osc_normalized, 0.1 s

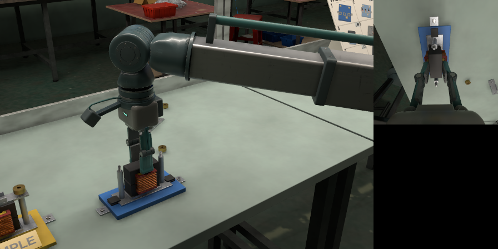R 880 -122 883, 0 0 -100, 58 -82 0, 28. Base. Camera 789 571 1303, 0 -90 -44, -100 0 0

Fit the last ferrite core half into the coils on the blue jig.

[0.001, 0.000, -0.006, 0.000, 0.000, 0.000, 0.17, 0.000, 0.000, 0.000]
